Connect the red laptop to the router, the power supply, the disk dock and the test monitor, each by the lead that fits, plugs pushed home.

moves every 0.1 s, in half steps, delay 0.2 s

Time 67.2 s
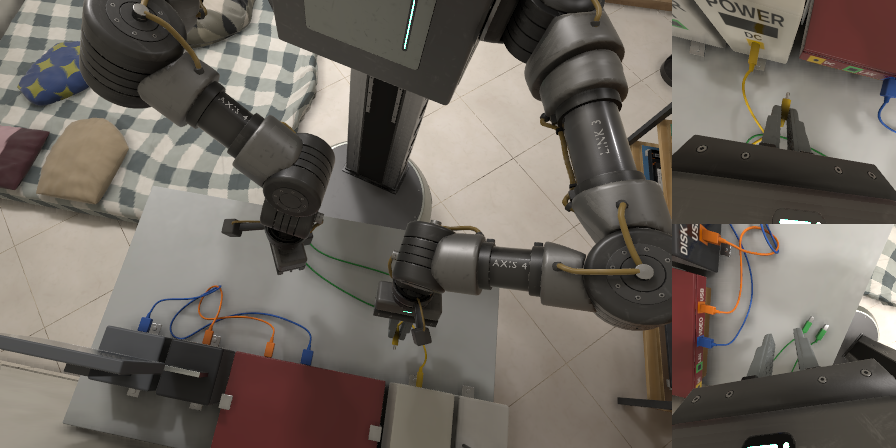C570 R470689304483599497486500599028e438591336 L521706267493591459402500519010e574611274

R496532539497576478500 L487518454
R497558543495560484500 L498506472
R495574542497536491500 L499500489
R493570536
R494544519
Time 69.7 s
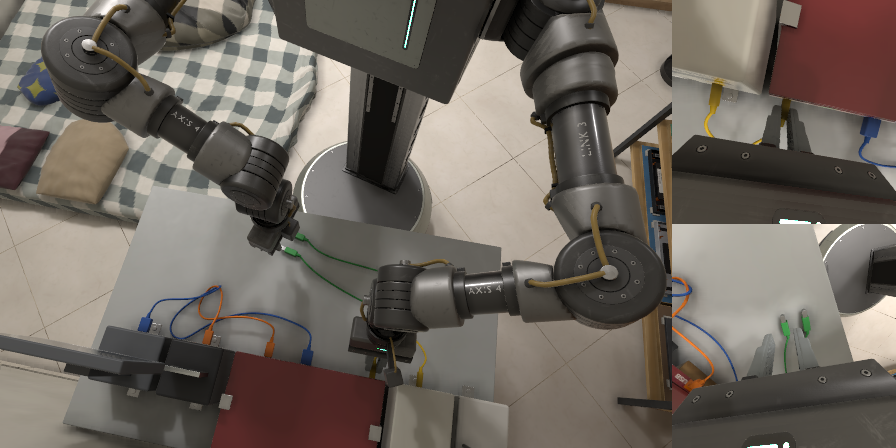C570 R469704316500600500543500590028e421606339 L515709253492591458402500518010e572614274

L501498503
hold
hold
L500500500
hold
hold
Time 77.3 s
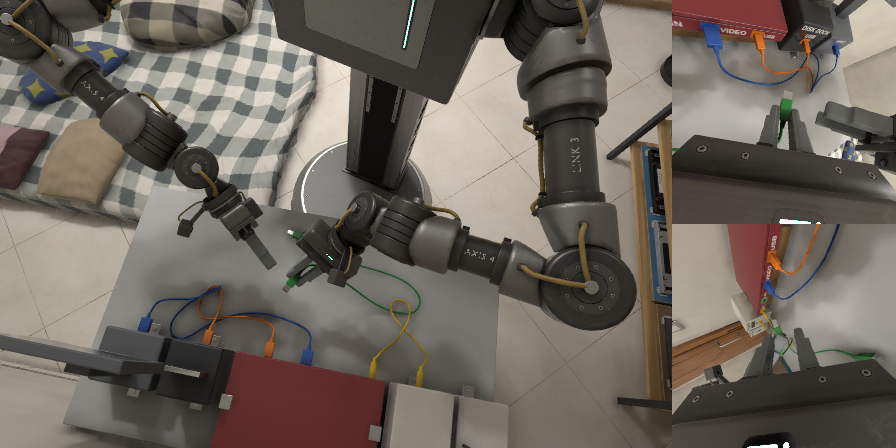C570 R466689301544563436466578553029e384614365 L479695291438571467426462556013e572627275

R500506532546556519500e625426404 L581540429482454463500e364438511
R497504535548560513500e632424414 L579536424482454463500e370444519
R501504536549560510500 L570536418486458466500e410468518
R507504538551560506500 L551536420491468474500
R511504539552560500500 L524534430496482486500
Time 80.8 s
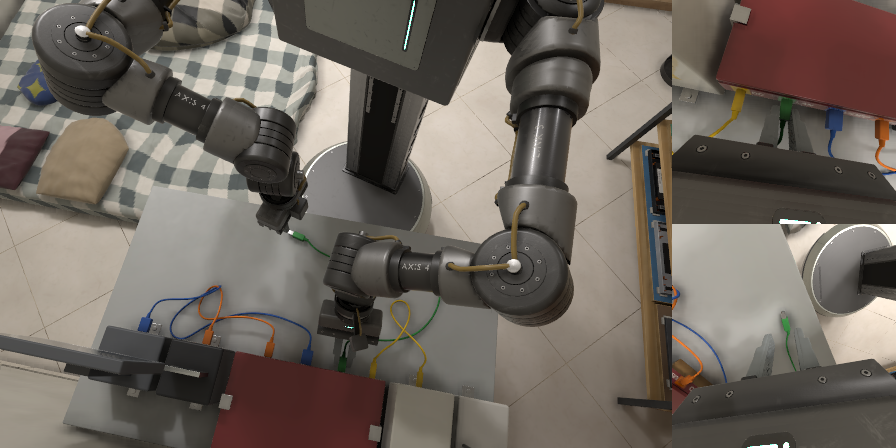C570 R473699325500600500543500590029e422600339 L500711255488577437402500519013e552618276

L501498503
L500500500
hold
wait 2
R499522502 L499498502500500500515
R497546501500498500500
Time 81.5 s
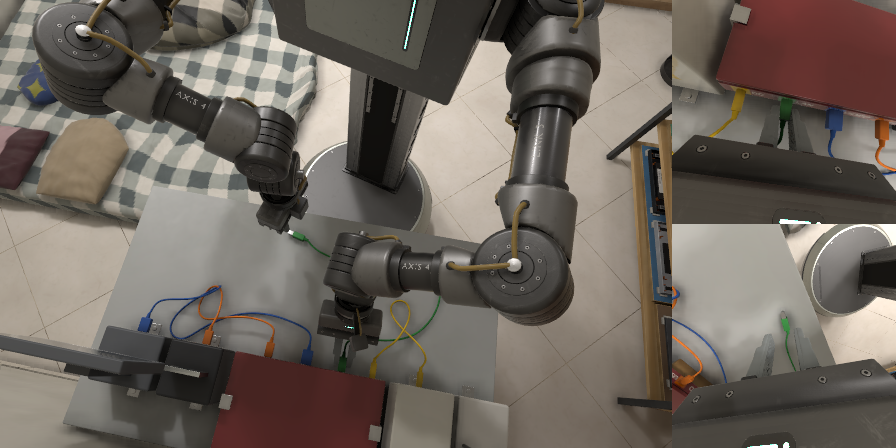C570 R473699325500600500543500590029e422600339 L500711255488577437402500519013e552618277

R499564502
R499568502500496500500 L501496503
R499566502 L504474514
R499558502 L505448525
R499544502 L505434529e476434503
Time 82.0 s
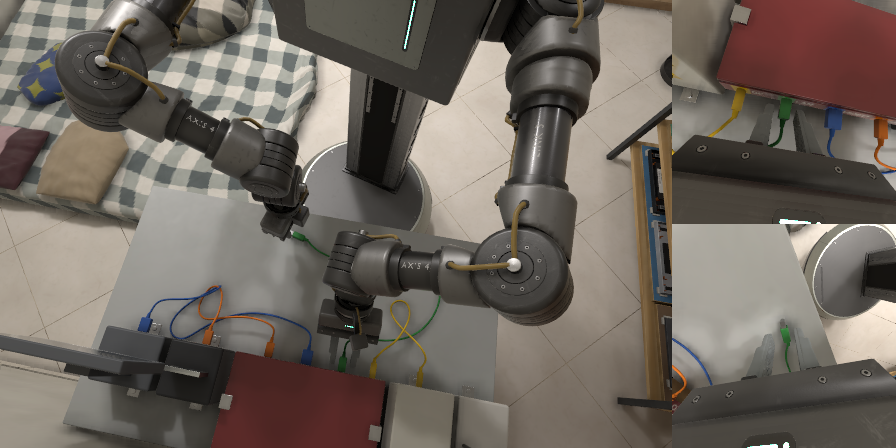C570 R473713325500600500541500591029e423612338 L501709256488577437402500519028e552617277

R500532500500500500471 L504438527e470428507
R500518500 L503460516
L502484507501498498500
hold
R500496500 L502502501500500500503
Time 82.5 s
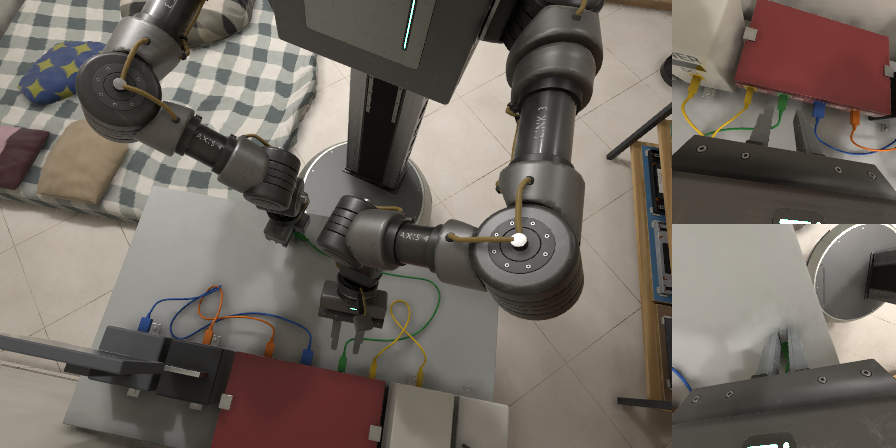C570 R472720325500600500541500591012e423618338 L501697262488577437402500519028e548606277

R500472500496496501500e501470498 L508498509501506509500
R501442496492490504500 L519496519505512518500
R514414483486476506500 L534492532508518528500
R529404467477462507500 L544492541511522533500
R554424442467446506500 L547490544512526535500
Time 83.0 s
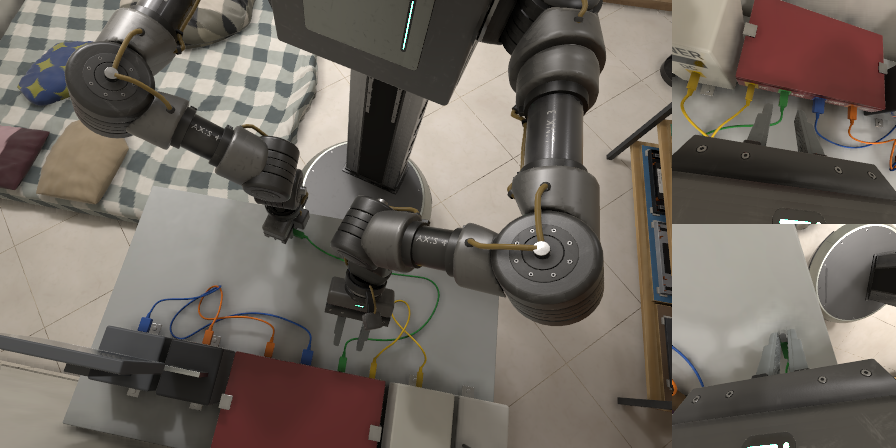C570 R473711324498600495534505594012e424609338 L504697265477577440404490525031e560606275

R574456421460436506500 L547488544513526538500
R591478407458430501500e550490487 L547484544515526538500
R595484406457430497500e532502491 L547482542515526538500
R597486407457430490500e505518497 L545480544516526536500
R596486411459430485500e485536500 L545480544516526535500
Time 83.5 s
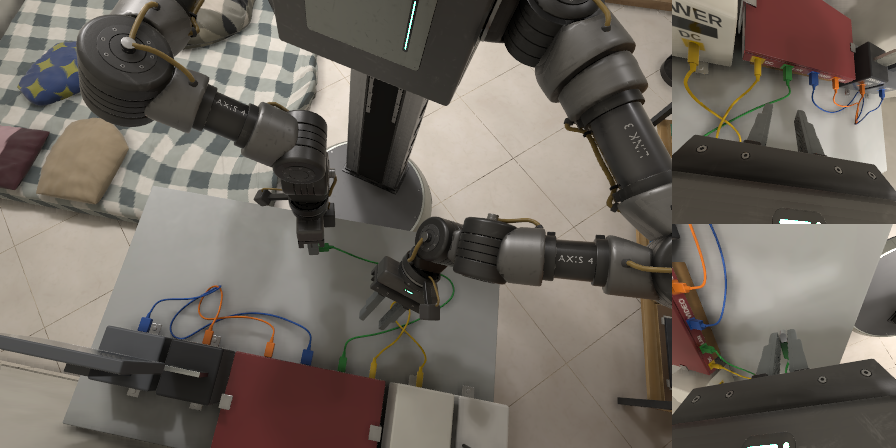C570 R491700306506593465483535592012e435601335 L516695276444571458418460540031e612621283

R598486410461428479500e471544505 L544482546518526535500
R594484415464430476500e472552504 L545484544521526534500
R580486427470442476500e478550503 L540486538518522529500
R561488448478456478500e486540504 L531488529514516521500
R534492473488474486500e493524502 L515494518
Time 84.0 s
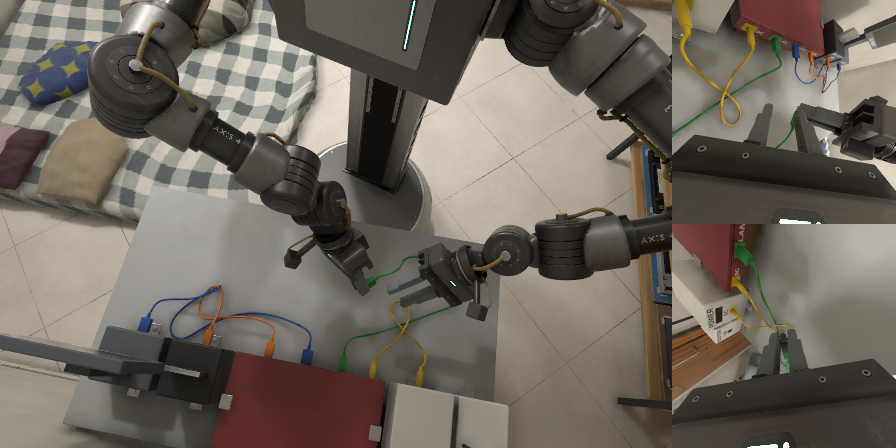C570 R514696285544577453448564556012e432610335 L527691286421558481441434546031e639623301

L504498508503504503500
hold
hold
hold
R500500500
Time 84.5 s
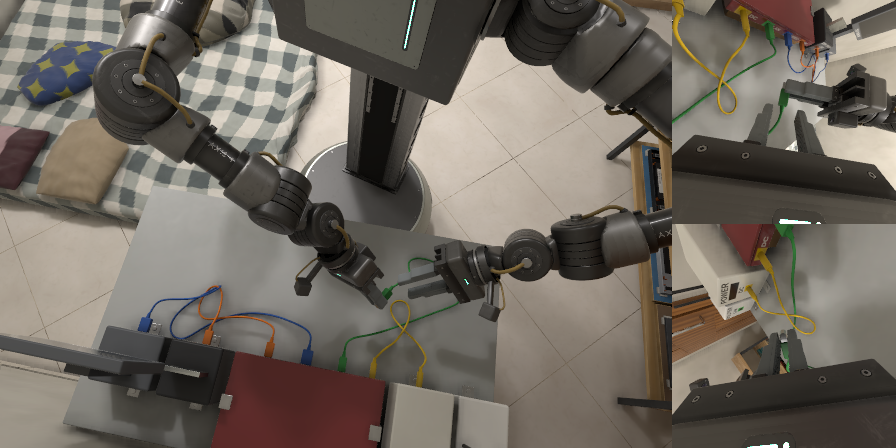C570 R518695282553571454446570546012e431613336 L529690288417555486446430546031e642622304

L498500499
L486510498501500503500
L474518496
L466526493
L464524493
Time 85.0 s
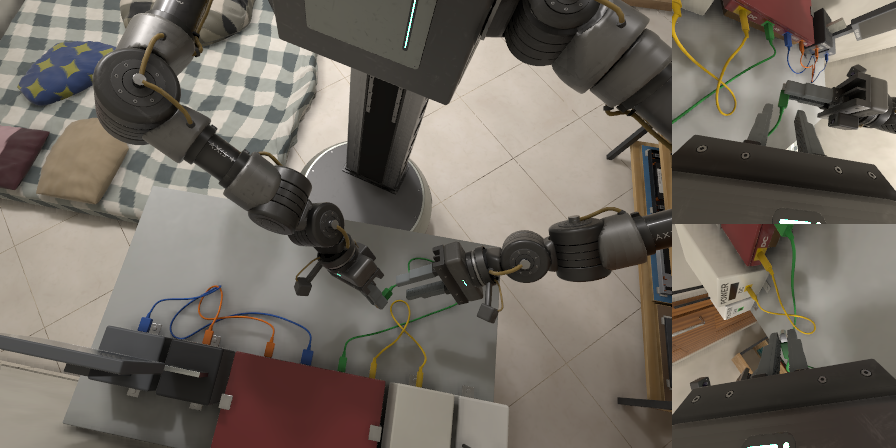C570 R518695282553571454446570546012e431613336 L526691288417554487447429546031e639623302

L470520495
L480512498
L490506499
hold
R500500500
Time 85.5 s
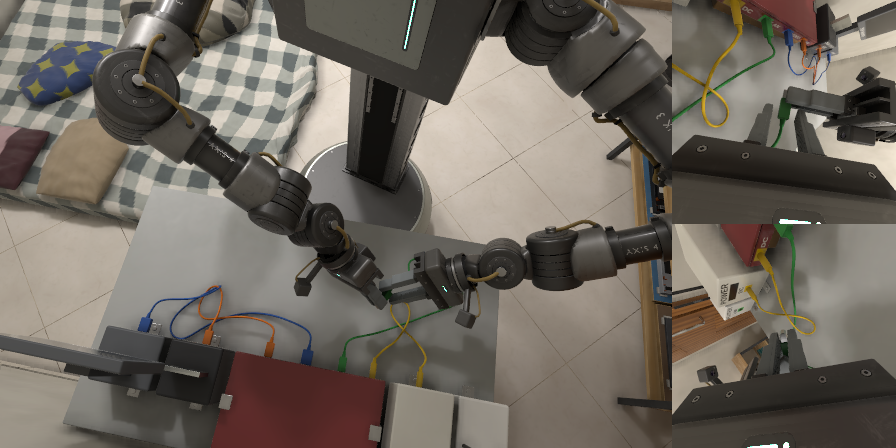C570 R518695282553571454446570546012e431613335 L520696286417554487447429546031e633627297

L500500500500502500468
hold
hold
hold
hold
hold
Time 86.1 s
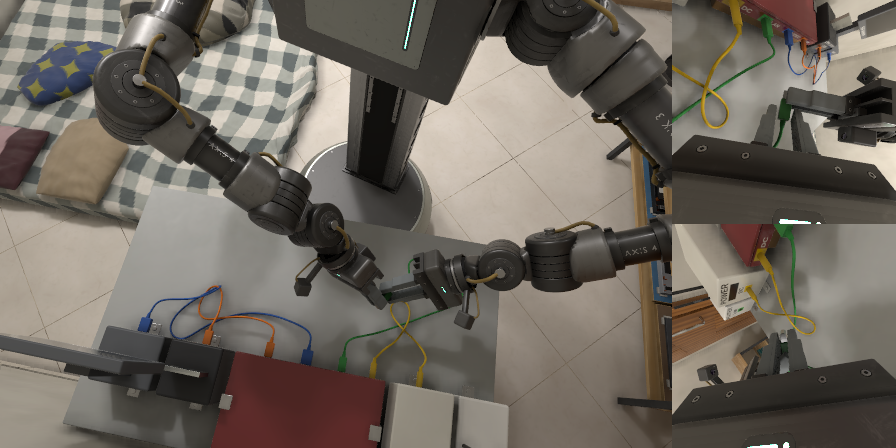C570 R518695282553571454446570546012e431613336 L520696286417554487447429546014e633627297

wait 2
R500500500498500499517
hold
R500500500500500500500
hold
R494490506
R482476515
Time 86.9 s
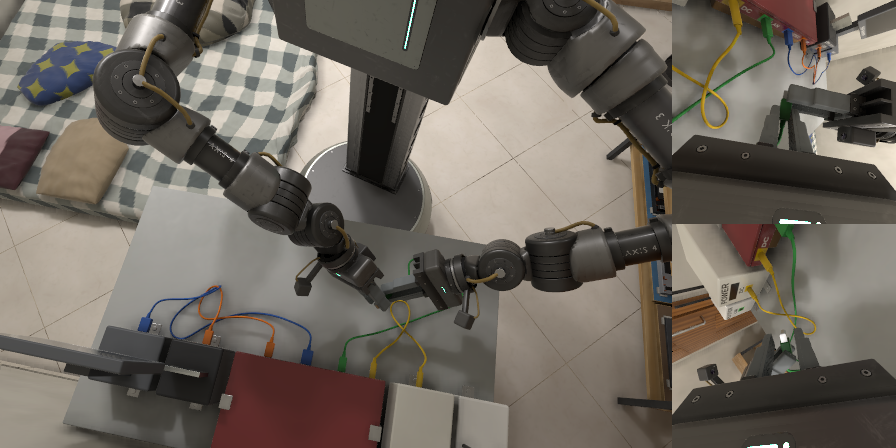C570 R518695282553571454446571546029e431614336 L520696286416554487447429546013e633627297

R466458529502502507500
R449442540508506520500
R444438545514508534500 L513502494495494496500
R444444543519510546500e557368506 L536508480490488486500
R452456537520510550500 L565516462481478475500
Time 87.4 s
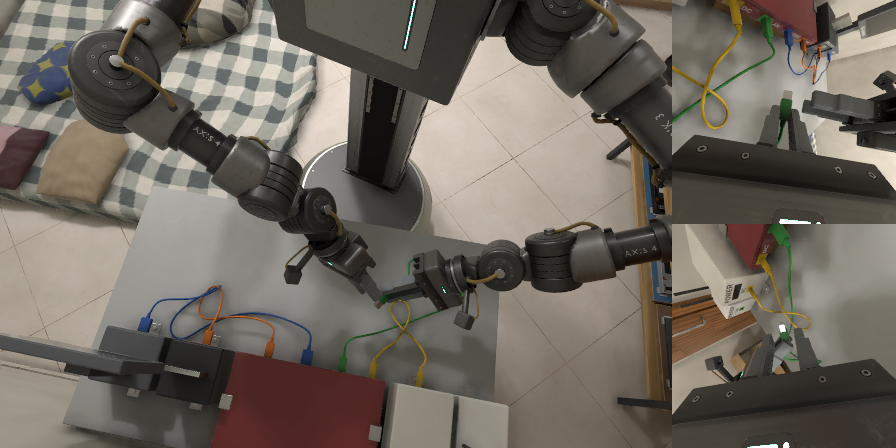C570 R511687287547576455442565550029e428599337 L520696286417554487447429546013e634627297

R459464529517510545500 L589522446476472465500
R471474520512508533500 L602526438474466458500e527480521
R482488511507504519500 L604526437473464452500e515482511
L606526437476464450500e506484502
R498500499502500501500 L608526438481464448500
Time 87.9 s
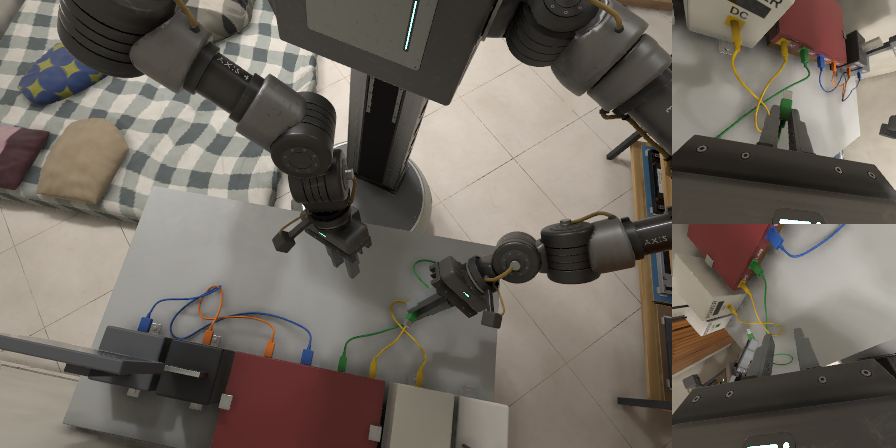C570 R501677295515592464429536561029e442579339 L539700275437568461423453543013e640623302

R501500498 L604526437484464451500
L596528430486468453500
L569528428491476463500
L531528430496486480500
L503522444
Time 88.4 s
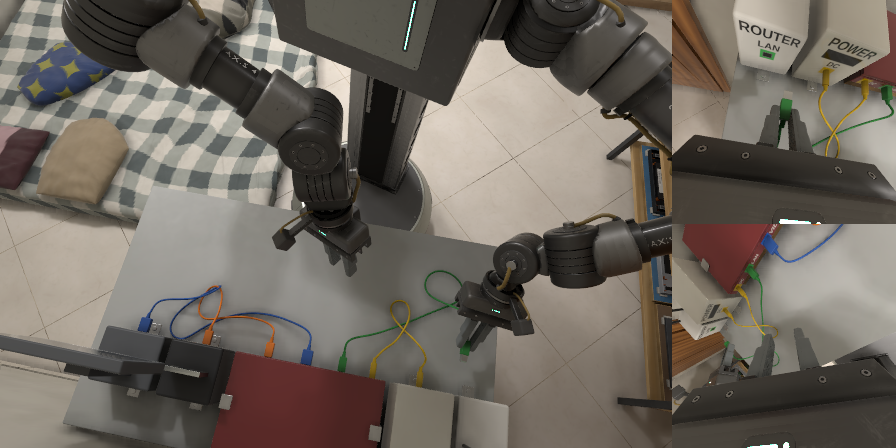C570 R501678295514592465429534561029e442579339 L563707259481577439403494522013e635621297

L495512465
L497502484
L497498495
hold
hold
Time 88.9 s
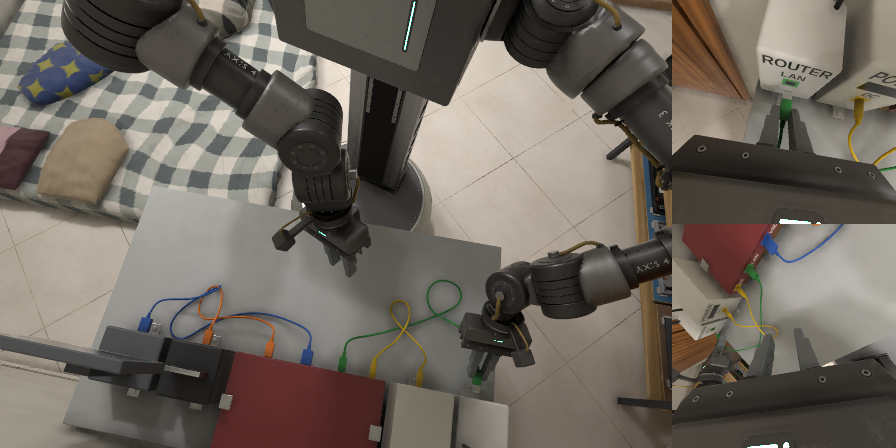C570 R501678295514592465429534561029e442579339 L565711250488577437402499518013e631622294

hold
L499498496499500497500
L499496489
L498496487e490492493
L495498488
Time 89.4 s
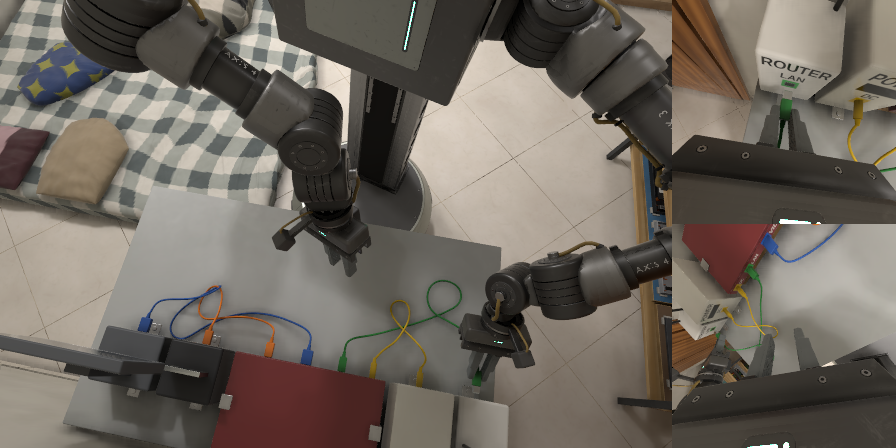C570 R501678295514592465429534561029e442579339 L565710249488577437402500518013e630622294

L495500488
L498502487
L497502482
L497502478498500499500
L496502473
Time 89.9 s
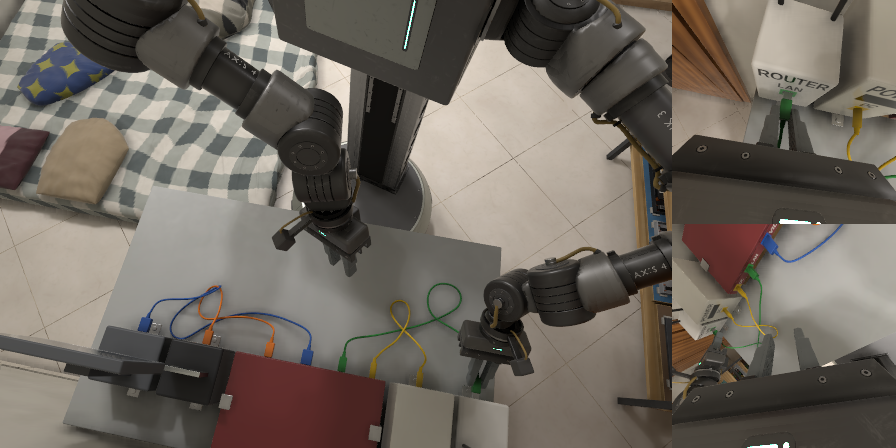C570 R501678295514592465429534561029e442579339 L564710246488577437402500519013e628621292

L495502469496500501500
L495502469
L496502473
L499500489498498499500
L502500501502498501500
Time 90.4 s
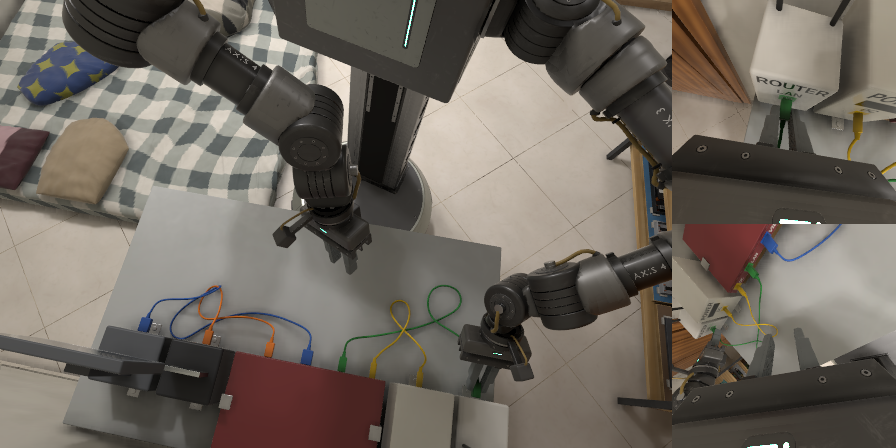C570 R501677296514592464429535561029e443579339 L564710244488576437402501519013e628622292

L501500503
hold
L499500502
hold
hold
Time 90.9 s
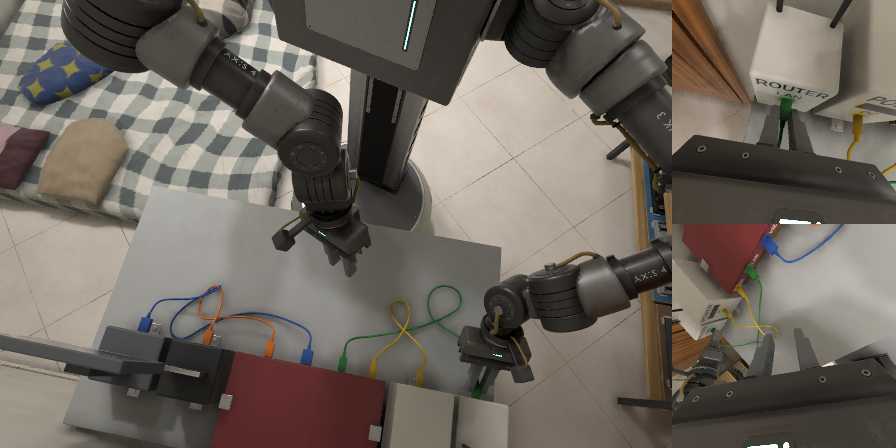C570 R500678295514592465429534561029e442579339 L564710244488577437402500519013e628621292

L499500502500500500515
hold
hold
hold
L500486506
L503460518
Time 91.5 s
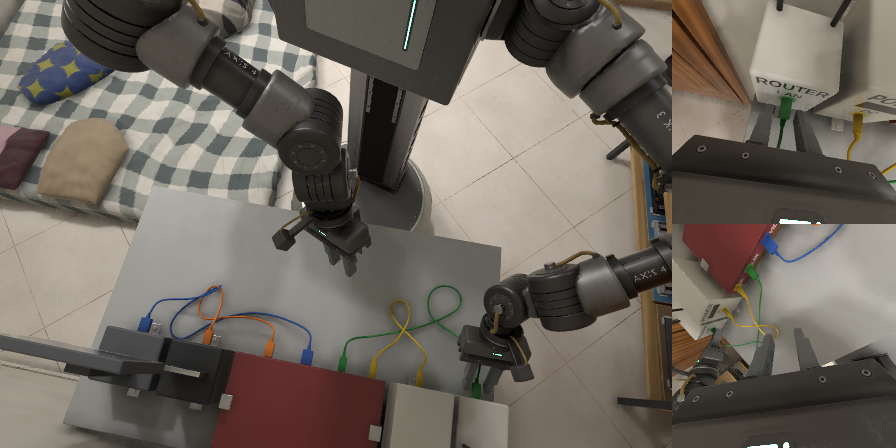C570 R501678295514592465429534561029e442579339 L564710244488576437402500519028e628622292

L506430533
L508408553
L511400571e512446508
L512404581
L515422572
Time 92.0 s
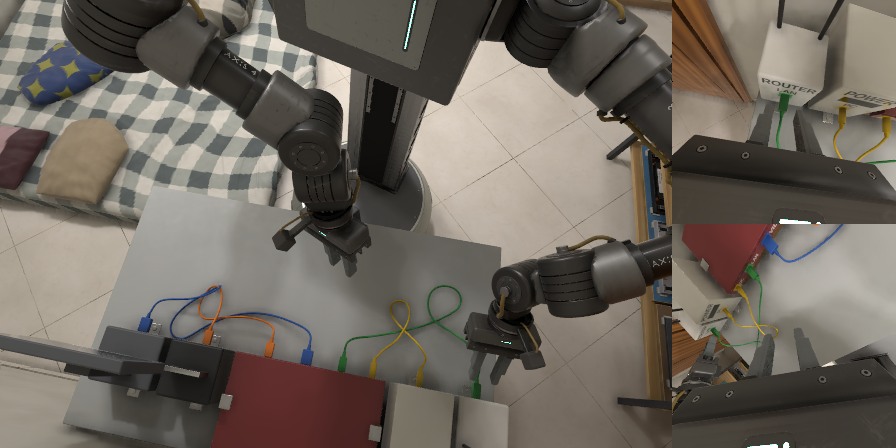C570 R501678295514592465429534561029e442579339 L565696252488576437402500519028e633614295

L512448548
L503470530503500499500e476452484
L497480522e464422482
L503482516501498498500e463412486
L508488509e478442495
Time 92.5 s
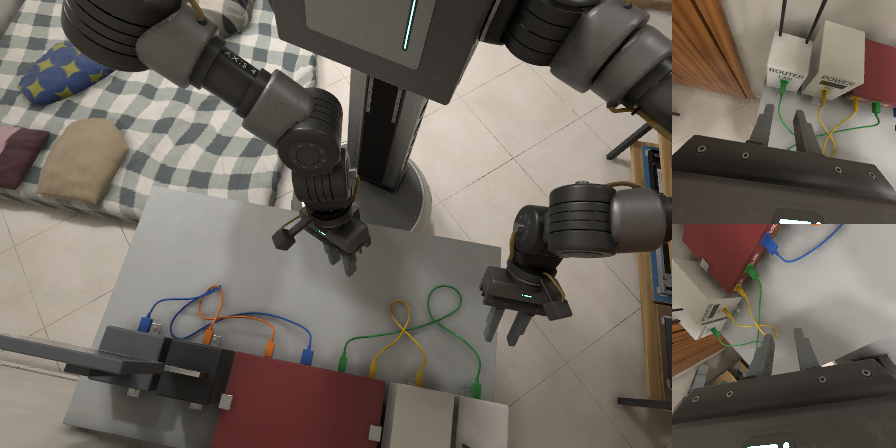C570 R501678295514592465429534561029e442579339 L567682265487577437402500519028e629601293

Le492476499
hold
hold
L500500500
hold
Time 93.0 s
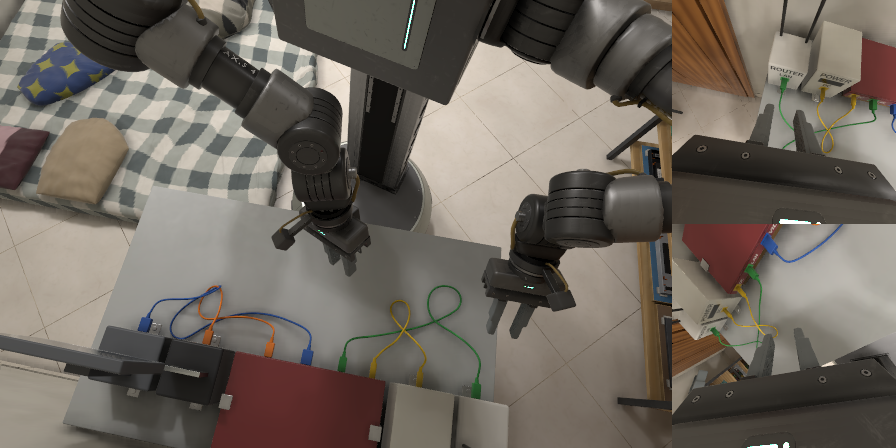C570 R501678295514592465429534561029e442579339 L568680267489577437402500518028e626594292

hold
hold
hold
hold
hold
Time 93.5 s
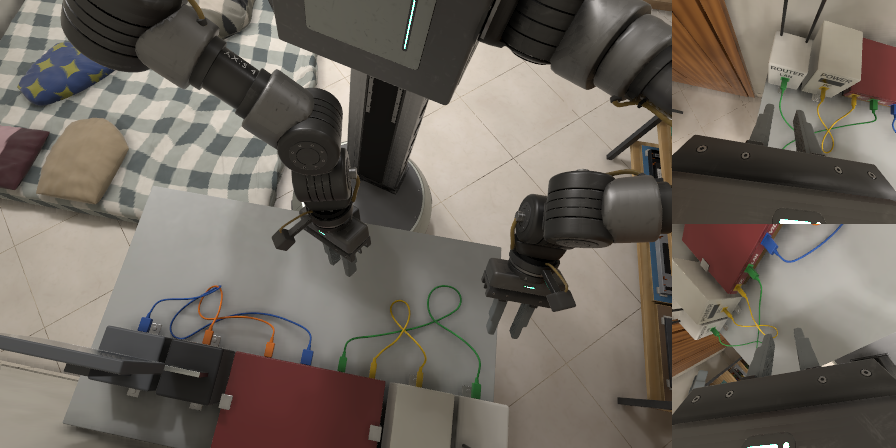C570 R501678295514592465429534561029e442579339 L568680267489577437402501518028e626594292

hold
hold
hold
hold
hold
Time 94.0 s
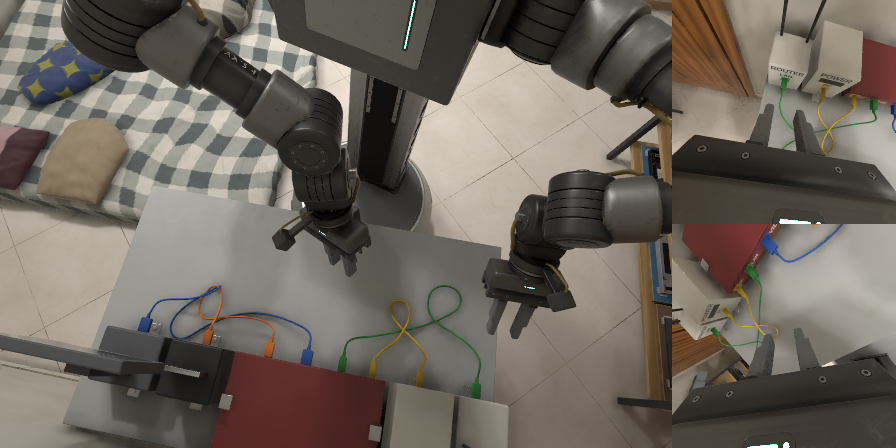C570 R501678295514592465429534561029e442579339 L568680267489577437402501518028e626594292

hold
hold
hold
hold
hold
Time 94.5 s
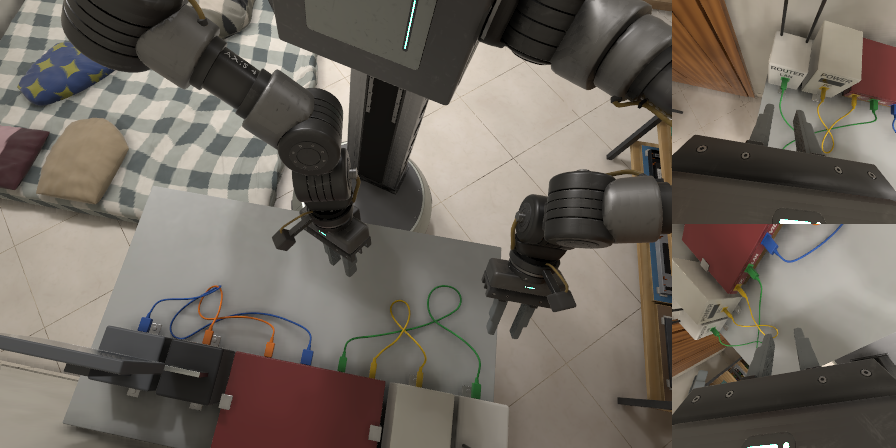C570 R501678295514592465429534561029e442579339 L568680267489577437402501518028e626594292

done
